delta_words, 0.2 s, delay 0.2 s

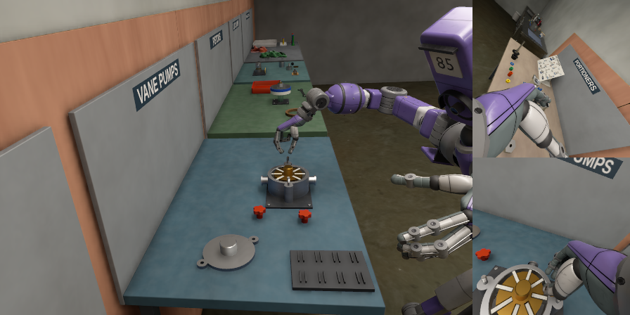R 154 551 1241, -9 96 -26, -96 -1 28, 16, tips 15 31 124, 24 62 126, 7 61 125, -10 41 64. L 226 300 443, -92 22 32, 25 -29 92, 96, tips 15 12 123, 21 -106 124, 4 -106 125, -13 -107 122. Base. Camera 698, -3 42 91, 100 6 0

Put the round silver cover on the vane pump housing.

R left 5 up 40 away 6 tipnear 16 tipleft 4 close 2t500501500i500499500m500500500r500500501 L right 0 B500500500
